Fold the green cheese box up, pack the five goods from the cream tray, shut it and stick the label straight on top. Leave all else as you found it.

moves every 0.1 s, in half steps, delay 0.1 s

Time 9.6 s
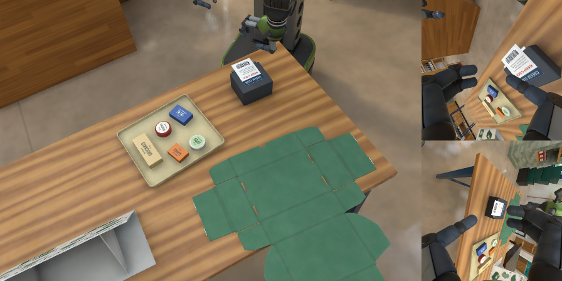C558 R480733547564564457553423464045t500468630i512531631m488531631e478685647 L510734497444574537562567459044t500531630i512470631m488470631e562669564

B501498502
B505495506
B510490512
B515484518
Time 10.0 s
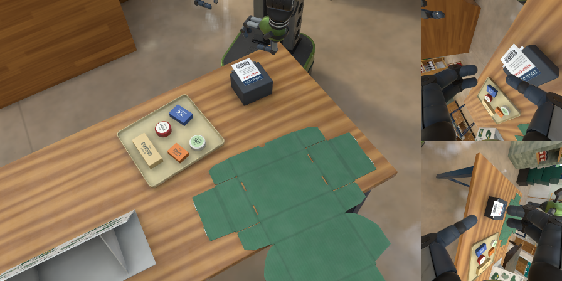C558 R481733546564565458554424464045t500468630i512531631m488531631e477685647 L512734497444574537562567459044t500531630i512470631m488470631e561669564

B519479524
B525475530
B529471535
B533466540
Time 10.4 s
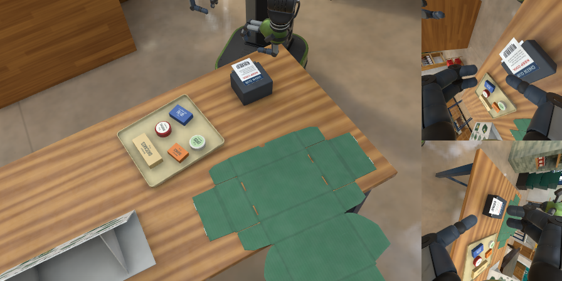C558 R477733539566565462556424468045t500468630i512531631m488531631e467684639 L511734492442574533565567464044t500531630i512470631m488470631e557669562

B537463545
B541460550
B544457553
B547454556
